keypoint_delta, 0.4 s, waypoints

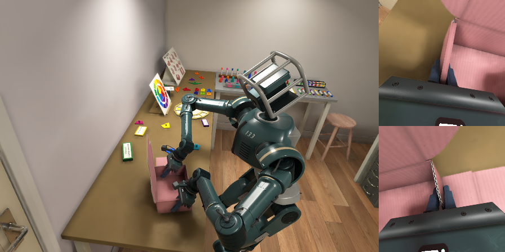R -96 896 963, -56 83 -10, -16 1 99, 13. L -29 889 742, -54 84 -9, -16 0 99, 11. Base. Camera 916, 2 52 85, 100 -5 0

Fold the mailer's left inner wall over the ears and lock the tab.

R501507500498498500498498500 L502514500493495485490494505 B500500500
